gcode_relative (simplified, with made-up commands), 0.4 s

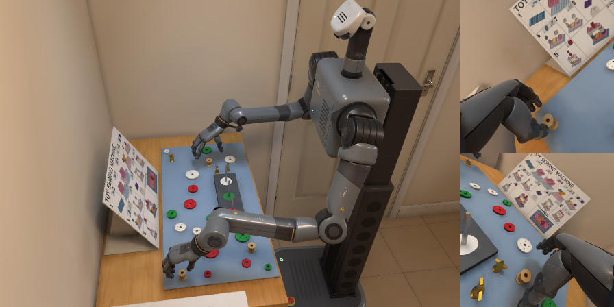R 509 -245 81, 5 1 -100, 94 33 5, 96, tips 17 -13 122, 29 106 123, 6 107 125, -18 107 121. L 621 339 71, 6 0 -100, -100 6 -6, 36, tips 17 -20 124, 26 -73 125, 6 -73 125, -15 -73 121. Base. Camera 541 1135 1181, -7 -78 -63, -100 8 2

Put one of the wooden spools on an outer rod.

T2 G91 G1 X-1.4 Y-3.6 Z-25.5 A0.0 B0.0 C0.0 S36.2
